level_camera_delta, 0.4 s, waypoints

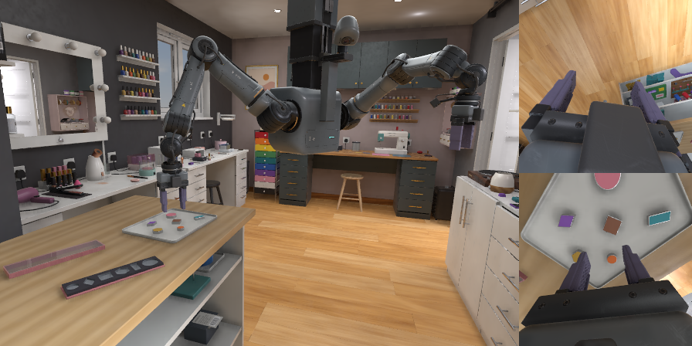R -293 324 1035, 1 100 0, 83 -1 55, 54. L 639 90 982, 0 100 0, -76 0 -66, 94. Base. Camera 401, 0 19 98, 100 -2 0

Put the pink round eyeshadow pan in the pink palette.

R461518602500503501500 L500500500 B500500500
